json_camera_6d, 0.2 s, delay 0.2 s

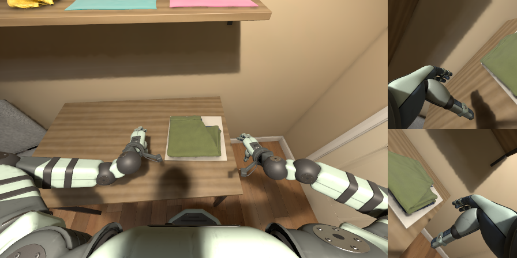R 214 88 634, -4 33 94, -17 -93 32, 81, tips 13 -10 103, 18 89 104, 4 90 105, -11 90 102. L -215 54 638, -7 25 96, 17 96 -24, 81, tips 13 11 103, 18 -89 104, 4 -90 105, -10 -90 102. Base. Head 0 55. Camera 1543, 0 -57 -82
{"right": {"position": [0.214, 0.088, 0.634], "rotation": [-0.985, 0.149, -0.092, -0.171, -0.933, 0.316], "gripper": 0.081, "thumb": [0.013, -0.010, 0.103], "index": [0.018, 0.089, 0.104], "middle": [0.004, 0.090, 0.105], "ring": [-0.011, 0.090, 0.102]}, "left": {"position": [-0.215, 0.054, 0.638], "rotation": [0.984, -0.144, 0.106, 0.166, 0.956, -0.241], "gripper": 0.081, "thumb": [0.013, 0.011, 0.103], "index": [0.018, -0.089, 0.104], "middle": [0.004, -0.090, 0.105], "ring": [-0.010, -0.090, 0.102]}, "base": [0.000, 0.000, 0.000], "head": [0.002, 0.960]}

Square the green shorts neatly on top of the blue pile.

{"done": true}
